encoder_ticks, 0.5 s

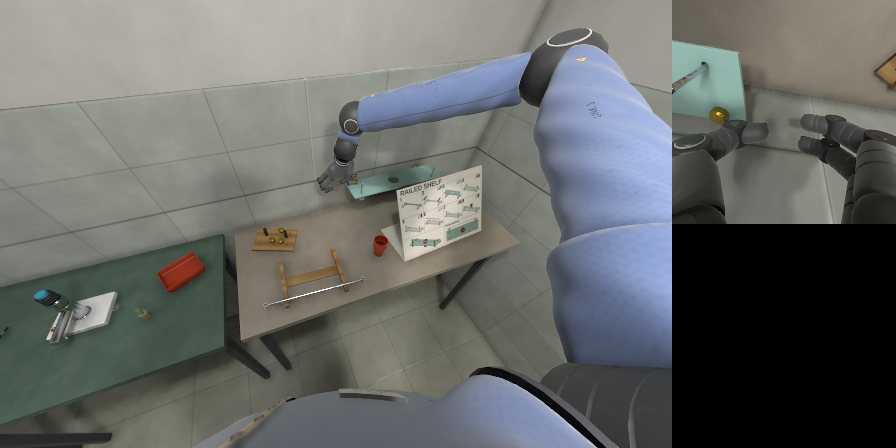R joints 103 31 -117 99 -54 -13 49, 907 -119 192, 41 8 -91, -29 96 -5, 35, tips 0 -30 158, 15 28 160, -15 28 160. Torso joints 794. Base. Camera 137 -17 789, 67 -9 -74, -14 -99 0
3223,2396,713,3170,1431,1903,2604,35,0,-30,158,15,28,160,-15,28,160,794,0,0,2048

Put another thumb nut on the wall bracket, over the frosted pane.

3168,2384,673,3281,1618,1588,2524,36,0,-30,158,15,28,160,-15,29,160,793,0,0,2048
